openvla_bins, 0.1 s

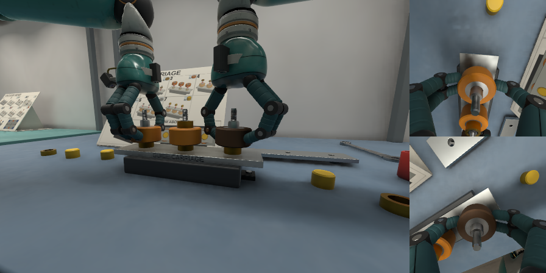R 50 7 242, 1 99 14, 70 10 -70, 50, tips 0 -36 135, 12 30 130, -12 32 131. L -117 0 291, 6 99 10, 26 -11 96, 50, tips 0 34 134, 12 -33 132, -12 -34 134. Base. Camera 102, 0 -99 -14

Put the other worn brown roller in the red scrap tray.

128 128 128 128 128 128 71 128 128 128 128 128 128 128 128 128 128 126 128 128 128 128 72 128 132 130 128 125 129 128 125 129 128 128 128
